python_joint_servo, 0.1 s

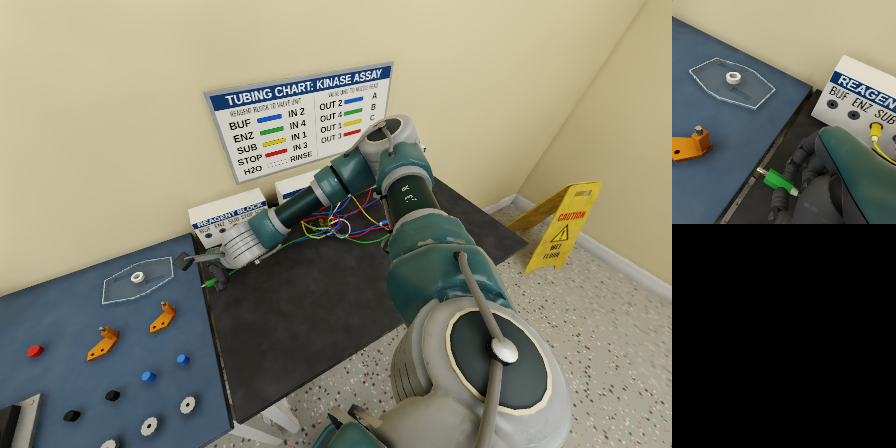R joints 92 52 -119 113 -141 43 -73, 541 -114 42, 0 37 -93, 98 -18 -7, 1, tips 20 36 106, 19 57 106, 6 45 62, -10 43 55, -22 42 51. Torso joints 723. Base. Head -49 46. Camera 107 -65 595, 45 -52 -72, -76 -65 0
arm.servo_j([1.604, 0.905, -2.082, 1.964, -2.464, 0.751, -1.282])
arm.gripper.move(0.001)
arm.move_thumb(0.020, 0.036, 0.106)
arm.move_index(0.019, 0.057, 0.106)
arm.move_middle(0.006, 0.045, 0.062)
arm.move_ring(-0.010, 0.043, 0.055)
arm.move_little(-0.022, 0.042, 0.051)
torso.move(0.723)
base.move(0.000, 0.000, 0.000)
head.move(-0.858, 0.803)

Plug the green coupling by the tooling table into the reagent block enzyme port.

arm.servo_j([1.705, 1.008, -2.111, 2.000, -2.357, 0.655, -1.373])
arm.gripper.move(0.000)
arm.move_thumb(0.022, 0.044, 0.102)
arm.move_index(0.021, 0.048, 0.101)
arm.move_ring(-0.011, 0.043, 0.055)
arm.move_little(-0.022, 0.043, 0.050)
head.move(-0.857, 0.803)
